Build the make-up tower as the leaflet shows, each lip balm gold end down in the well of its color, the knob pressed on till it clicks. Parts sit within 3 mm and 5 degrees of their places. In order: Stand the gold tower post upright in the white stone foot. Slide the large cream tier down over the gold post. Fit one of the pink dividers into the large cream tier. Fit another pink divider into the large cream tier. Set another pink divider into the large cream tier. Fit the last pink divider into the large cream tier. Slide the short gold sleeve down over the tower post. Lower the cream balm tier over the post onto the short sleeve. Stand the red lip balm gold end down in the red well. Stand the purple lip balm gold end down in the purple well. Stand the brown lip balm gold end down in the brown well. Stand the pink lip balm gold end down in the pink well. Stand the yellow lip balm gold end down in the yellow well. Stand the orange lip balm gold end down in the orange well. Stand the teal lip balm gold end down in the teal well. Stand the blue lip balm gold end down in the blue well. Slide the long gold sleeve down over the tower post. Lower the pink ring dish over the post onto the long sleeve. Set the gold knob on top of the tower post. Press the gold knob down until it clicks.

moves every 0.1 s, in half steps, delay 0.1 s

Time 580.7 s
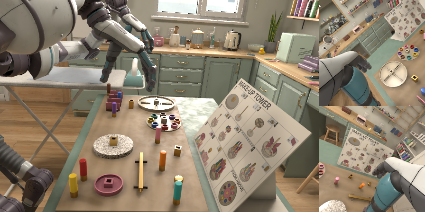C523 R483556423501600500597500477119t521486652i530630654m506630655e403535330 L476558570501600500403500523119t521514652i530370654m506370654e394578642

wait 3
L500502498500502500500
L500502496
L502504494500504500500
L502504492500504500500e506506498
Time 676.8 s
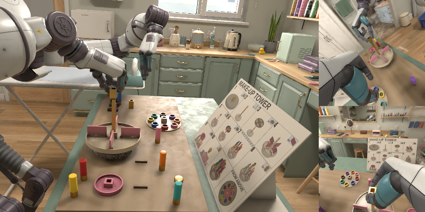C523 R470569439503585552600501493007t522539653i524576655m509556578e377538316 L493572502500600500507500600020t521470653i523414655m509446593e446568612

R500514500
hold
hold
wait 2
R500526500e498504498
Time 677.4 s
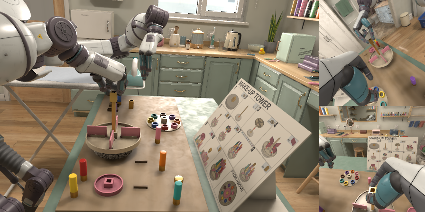C523 R470571439503585552600501493007t522539653i524576655m509556578e377539316 L493572502500600500507500600020t521470653i523414655m509446593e446568612

R500552500e500512498
R500568500
R502574498
R500576498
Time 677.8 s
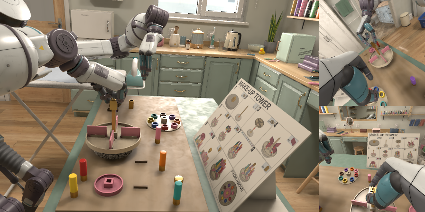C523 R470580439503585552600501493007t522539653i524576655m509556578e378542315 L493572502500600500507500600020t521470653i523414655m509446593e446568612

R498572500t502508498i501493498e502530494
R500558500t500503499i500498499e504522498
R500542500t500499500i500501500e502514498 L500500500
R500522500e504508502
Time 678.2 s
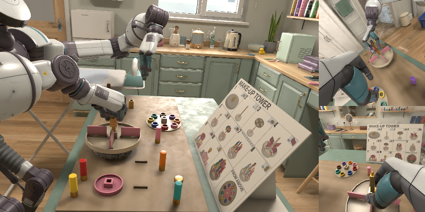C523 R470597439503585552600501493008t522538653i524577655m509556578e379549314 L493572502500600500507500600020t521470653i523414655m509446593e446568612

Rt500499500
Rt500499500i500501500
Rt500497500i500503500
Rt500496500
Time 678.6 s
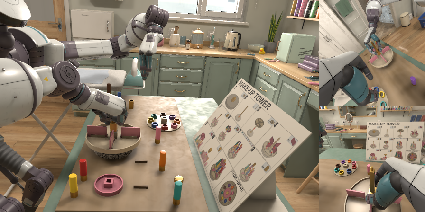C523 R470598439503585552600501493010t522537653i524578655m509556578e379549314 L493572502500600500507500600020t521470653i523414655m509446593e446568612

Rt500498500i499503500m500499502
Rm500499507
hold
Rm500500507
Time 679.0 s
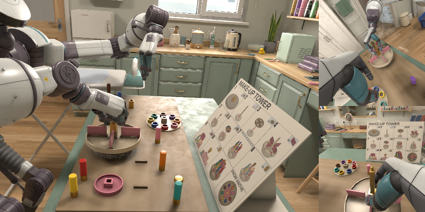C523 R470598439503585552600501493014t522534653i523581655m509555581e379549314 L493572502500600500507500600020t521470653i523414655m509446593e446568612

Rm499501505
R500498498t500498500i500502500m500500503 L496500500
R498488484t500497500i500503500m500500503 L478496504500492500500
R498474466i499503500m500500503 L458492510500482500500
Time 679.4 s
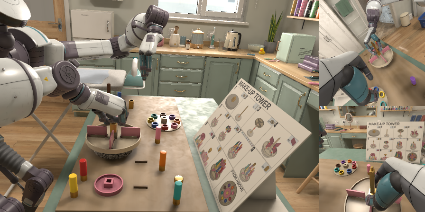C523 R470598439503585552600501493015t522534653i523582655m509556588e379549314 L493572502500600500507500600020t521470653i523414655m509446593e446568612

R500464456500498500500t500498500 L436486516500472500500
R514462456500492500500m500500502 L426488517500468500500
R556474480498474498500t500499500i500501500 L442502514500476500500
R598492507496456496500m500499501 L468516510500486500500
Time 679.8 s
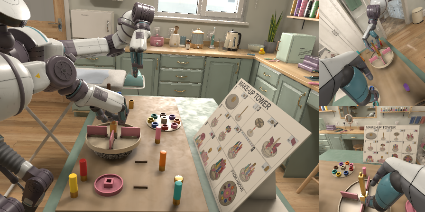C523 R472591430501585552600500498019t521531653i522585655m509555591e374549312 L478570505501600500486500599020t521470653i523414655m509446593e435566622

R618504521496450496500m500499501e604500541 L492518506500494502500e484500512
R618504523496450496500e610508551 L502508502e494494504
R608500527496448494500m500500501e616524559
R600502535496448494500e621536571
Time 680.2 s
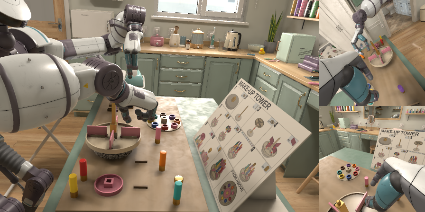C523 R496591434484587546594499535019t521531653i523586655m509554592e398551323 L476572506500600501482499598020t521470653i523414655m509446593e432566624

R588506547498448494500e619536581
R576512561498448494500
R561516574496448494500
R543518586494448494500e603524609
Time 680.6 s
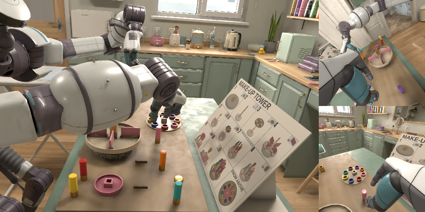C523 R514593445470589535572497569019t521531653i523586655m509555593e423559343 L476572506500600501482499598020t521470653i523414655m509446593e432566624

R525522600496448494500e589516611
R511524610496450494500e581514615
R501526616496452494500e571514617
R495528616496452494500e563512620
